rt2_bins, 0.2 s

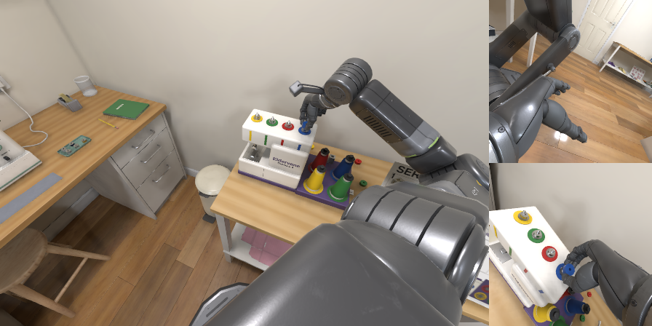R 335 -516 1024, 0 0 -100, 80 -60 0, 18, tips 17 31 123, 25 63 125, 5 64 125, -10 42 56, -22 41 51. L -82 334 539, -77 44 -47, 51 86 -3, 96, tips 15 12 123, 21 -106 124, 4 -106 125, -13 -107 122, -28 -104 102. Base. Head -37 49. Camera 59 -48 1419, 51 -40 -76, -61 -80 1

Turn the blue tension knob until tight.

0 129 129 128 128 128 53 249 128 130 127 127 126 127 128 126 127 128 128 128 128 128 128 128 128 128 128 128 128 0 128 128 128 128 128 128 128 128 128 128 128 128 128 128 128 128 128 128 128 128
